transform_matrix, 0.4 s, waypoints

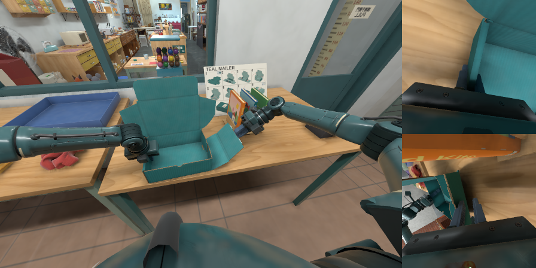R 529 -256 80, 6 73 -68, 3 -68 -73, 19. L 518 131 26, 35 1 -94, 3 -100 1, 9. Base. Head -11 41. Camera 112 -16 491, 74 -15 -66, -20 -98 0
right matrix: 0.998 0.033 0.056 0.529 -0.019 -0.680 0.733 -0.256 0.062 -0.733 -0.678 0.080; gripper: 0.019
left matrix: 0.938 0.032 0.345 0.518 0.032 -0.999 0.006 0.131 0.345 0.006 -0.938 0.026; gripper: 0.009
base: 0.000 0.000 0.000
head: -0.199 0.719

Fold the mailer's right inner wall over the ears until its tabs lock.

right matrix: 0.999 0.020 0.043 0.527 -0.017 -0.703 0.711 -0.214 0.044 -0.711 -0.702 0.114; gripper: 0.060
left matrix: 0.938 0.027 0.346 0.518 0.027 -1.000 0.003 0.130 0.346 0.007 -0.938 0.027; gripper: 0.000
head: -0.185 0.714
